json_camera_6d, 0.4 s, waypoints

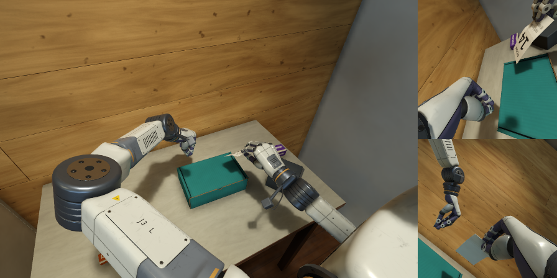R 131 48 738, -44 -11 89, -33 -91 -27, 0, tips 15 42 124, 21 53 125, 4 52 126, -12 47 121, -27 49 110. L -79 53 829, 0 75 67, -54 56 -63, 0, tips 15 -41 124, 21 -51 126, 4 -50 125, -12 -51 122, -27 -53 109. Base. Camera 743, 0 -75 -66
{"right": {"position": [0.131, 0.048, 0.738], "rotation": [-0.837, 0.409, -0.363, -0.327, -0.906, -0.268], "gripper": 0.000, "thumb": [0.015, 0.042, 0.124], "index": [0.021, 0.053, 0.125], "middle": [0.004, 0.052, 0.126], "ring": [-0.012, 0.047, 0.121], "little": [-0.027, 0.049, 0.110]}, "left": {"position": [-0.079, 0.053, 0.829], "rotation": [0.843, 0.361, -0.400, -0.538, 0.559, -0.630], "gripper": 0.000, "thumb": [0.015, -0.041, 0.124], "index": [0.021, -0.051, 0.126], "middle": [0.004, -0.050, 0.125], "ring": [-0.012, -0.051, 0.122], "little": [-0.027, -0.053, 0.109]}, "base": [0.000, 0.000, 0.000]}

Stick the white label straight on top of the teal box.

{"right": {"position": [0.039, 0.060, 0.764], "rotation": [-0.911, 0.305, -0.277, -0.232, -0.936, -0.265], "gripper": 0.000, "thumb": [0.016, 0.052, 0.121], "index": [0.020, 0.047, 0.123], "middle": [0.005, 0.048, 0.124], "ring": [-0.012, 0.047, 0.121], "little": [-0.027, 0.049, 0.109]}, "left": {"position": [-0.079, 0.053, 0.830], "rotation": [0.843, 0.361, -0.399, -0.538, 0.559, -0.631], "gripper": 0.000, "thumb": [0.015, -0.045, 0.123], "index": [0.020, -0.048, 0.125], "middle": [0.004, -0.049, 0.124], "ring": [-0.012, -0.051, 0.122], "little": [-0.027, -0.053, 0.109]}, "base": [0.000, 0.000, 0.000]}
